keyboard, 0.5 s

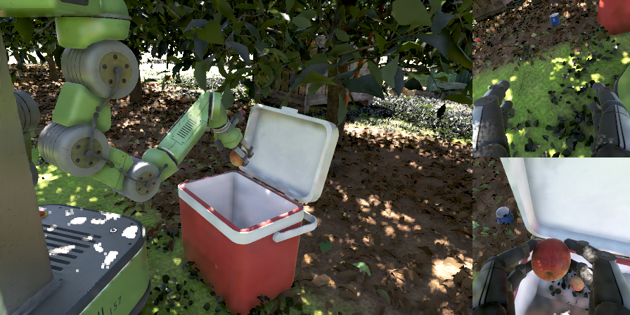R 20 373 1036, 37 80 47, 77 1 -63, 40, tips 19 -29 146, 18 28 146, -18 31 146, -18 -32 146. L -718 526 985, 57 58 59, 52 30 -80, 126, tips 18 74 147, 18 -74 147, -18 -74 147, -18 74 147. Camera 741, 1 34 94, 100 -2 0

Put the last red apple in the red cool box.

R> d62 r10 s77 k1 j1 x15
